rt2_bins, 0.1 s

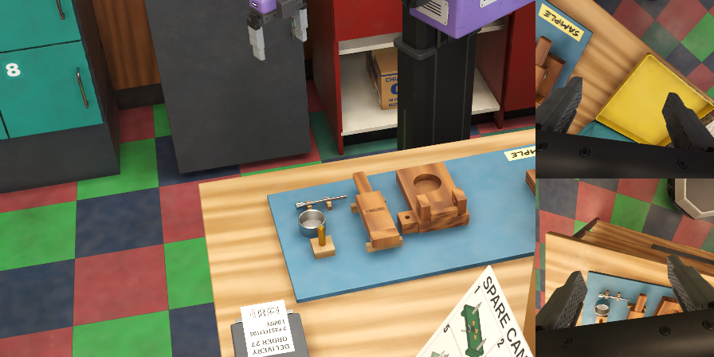R 68 -615 1147, 1 0 -100, 0 100 0, 94. L 469 -81 1153, 1 0 -100, 0 100 0, 94. Base. Camera 1390 -1453 2114, -66 39 -65, 57 82 -9

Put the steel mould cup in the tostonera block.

0 128 128 128 128 128 128 0 128 128 128 128 128 128 0 145 128 134
